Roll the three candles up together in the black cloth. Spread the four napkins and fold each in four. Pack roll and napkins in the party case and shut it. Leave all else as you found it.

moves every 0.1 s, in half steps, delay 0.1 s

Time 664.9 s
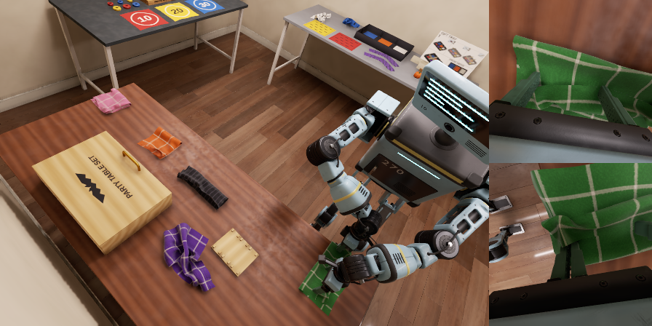C550 R653748357491599490436487424004e610667418 L627750326491599508564500576096e705684342

R509500494 L509500494
R507500493 L509500494
R508500491 L509500494
R508500491 L507500493
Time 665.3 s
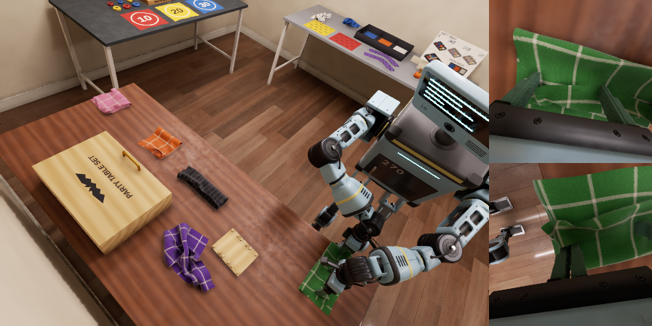C550 R655748356491599490436487424004e612667417 L629750325491599508564500576096e708684339

R507500493 L508500491
R507500493 L510500492
R510500492 L509500494
R510500492 L507502493
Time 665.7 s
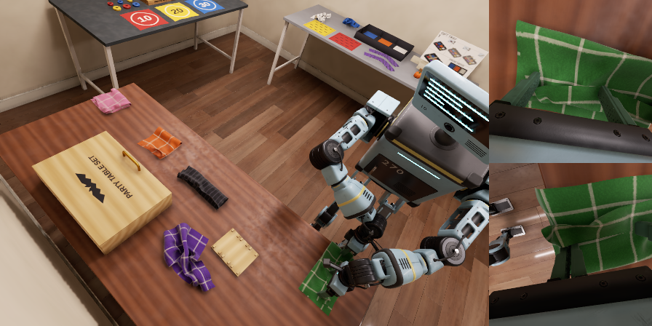C550 R657748354491599490436487424004e613668415 L631750323491599508565500576096e710685337

R508500491 L507502493
R507500493 L509500494
R509500494 L509500494
R510500492 L510500492
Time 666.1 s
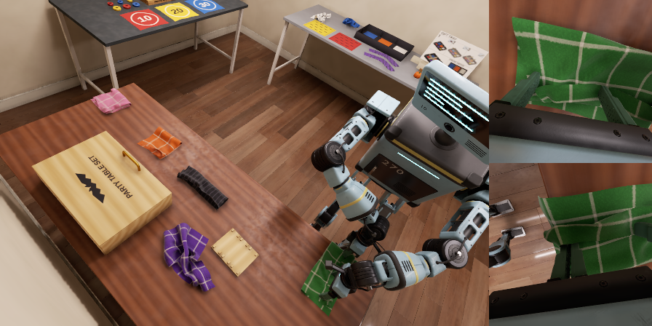C550 R659748352491599490436487424004e615669413 L633750321491599508565500576096e712685335

R508500491 L510500492
R507500493 L508500491
R507500493 L507500493
R509500494e508494491 L507498493e507492490
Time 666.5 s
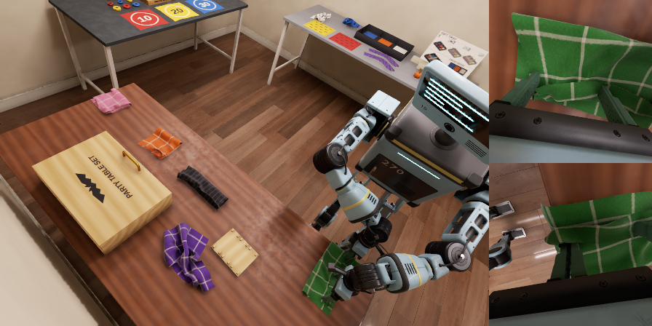C550 R661748351491599490436487424004e617669412 L634750320491599508565500576096e714686334

R510500492 L510500492
R508498491 L510500492498500499500
R507500493 L509502494
R507500493 L507500493
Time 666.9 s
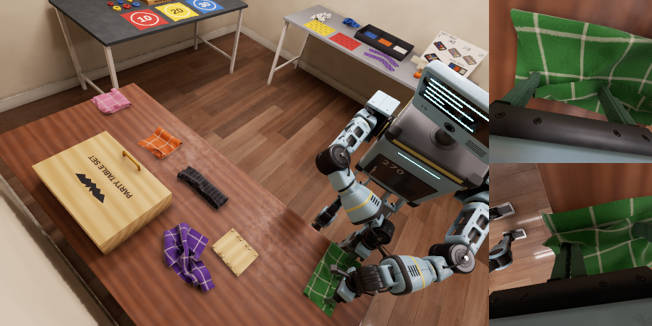C550 R663748349491599490436487424004e619668410 L636750318491599508565500576096e716685331

R510500492 L508500491
R510500492 L510500492
R508500491 L510500492
R507500493 L507500493
